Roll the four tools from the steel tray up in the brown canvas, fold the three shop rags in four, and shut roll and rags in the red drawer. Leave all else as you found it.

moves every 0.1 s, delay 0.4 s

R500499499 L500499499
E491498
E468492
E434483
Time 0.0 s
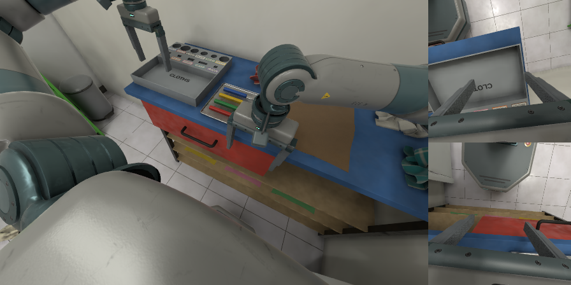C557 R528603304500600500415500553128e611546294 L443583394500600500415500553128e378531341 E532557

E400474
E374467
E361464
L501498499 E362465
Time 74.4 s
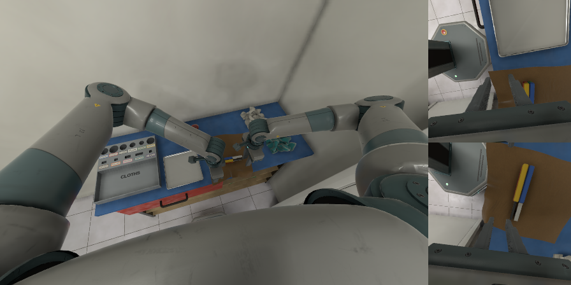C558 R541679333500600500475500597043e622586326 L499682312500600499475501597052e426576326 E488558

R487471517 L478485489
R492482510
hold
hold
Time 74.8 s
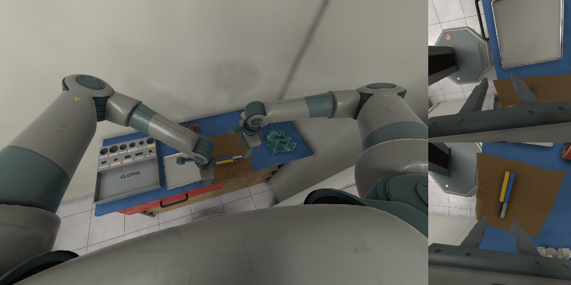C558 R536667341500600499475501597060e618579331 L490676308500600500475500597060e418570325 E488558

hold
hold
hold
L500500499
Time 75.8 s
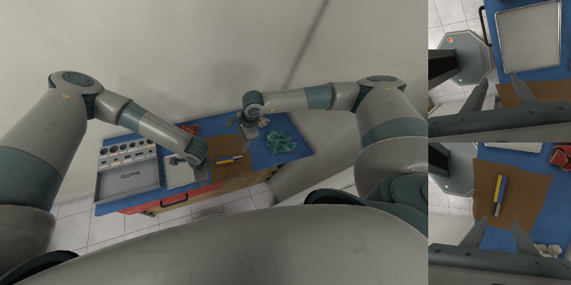C558 R534661345500600499475501597060e616575334 L486673306500600499475501597060e413567325 E488558

L526511499506508493500e502534491
L529512499508509493500e502539489
L532513500509509492500e504543486
L536512500510509491500e505547483
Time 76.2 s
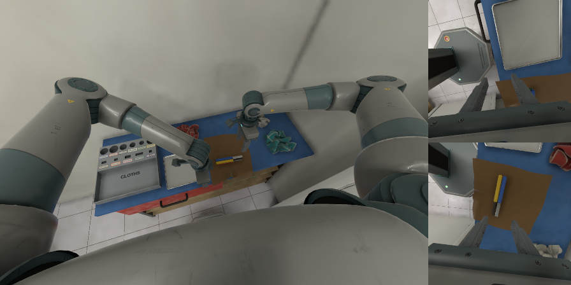C558 R534661345500600499475501597060e616575334 L490675306503600502480499598060e413572324 E488558

L538511500511508491500e505550480
L540510500512508491500e506553477
L541509501513507491500e507555473
L541507501514506491500e508556469
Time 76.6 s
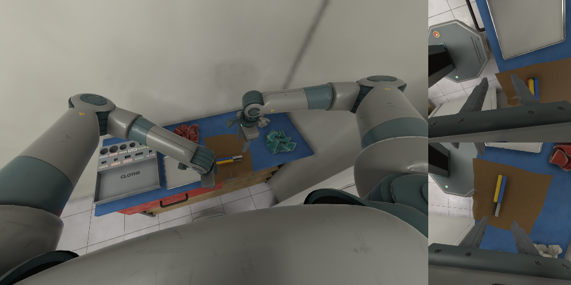C558 R534661345500600499475501597060e616575334 L499679306510599508489493599060e414583321 E488558

L539505502515505491500e508557465
L537503502516503491500e509557461
L533501503517501492500e509556457
L529500503517499493500e511555453
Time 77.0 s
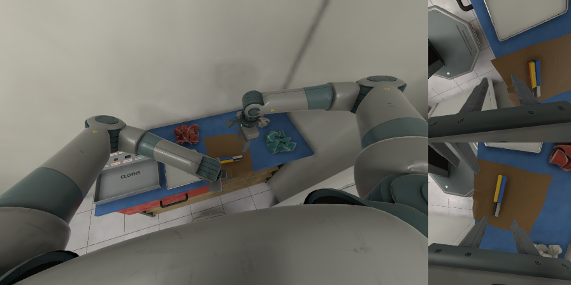C558 R534661345500600499475501597060e616576334 L511682307521596518496482598060e417599315 E488558

L525498504517497495500e512553450
L519497504516495496500e513551447
L513497504516494498500e514549444
L507497502515492499500e514545442
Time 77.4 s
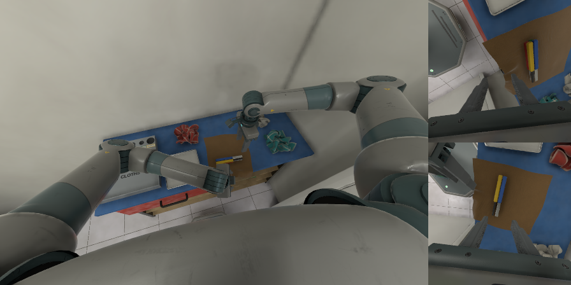C558 R534661345500600499475501597060e616576335 L523684308530590532498467595060e420616304 E488558

L501497501515491501500e514542440
L495497499514490502500e515537439
L490498497513489504500e515533439
L485499495511488505500e515529439
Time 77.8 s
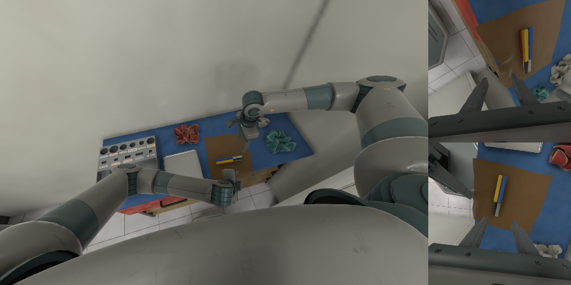C558 R534661345500600499475501597060e616576335 L530684310533582547493452588060e424632288 E488558

L480499493510487507500e515525440
L477500490508487508500e515522442
L475500488507488508500e514518444
L474501486506488509500e513515447
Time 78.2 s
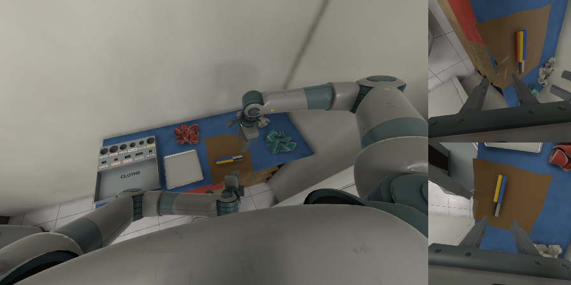C558 R534661345500600499475501597060e616576335 L530683310527575560486441580060e428645270 E488558

L474501485505489509500e512511451
L474501484505490509500e512509455
L476500484504491509500e511506459
L478500484503491508500e510505463
